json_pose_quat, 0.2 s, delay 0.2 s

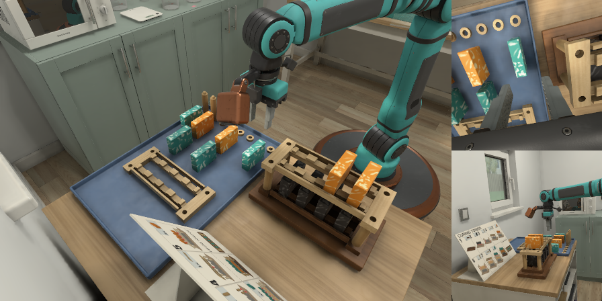R 690 -213 993, 0 1 -100, -7 100 1, 42. Camera 1153 128 1436, -50 -51 -70, -71 71 -1
{"arm": {"position": [0.690, -0.213, 0.993], "rotation": [0.001, 0.033, -0.999, -0.003], "gripper": 0.042}}

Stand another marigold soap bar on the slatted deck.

{"arm": {"position": [0.686, -0.317, 0.937], "rotation": [0.002, 0.028, -1.000, 0.001]}}
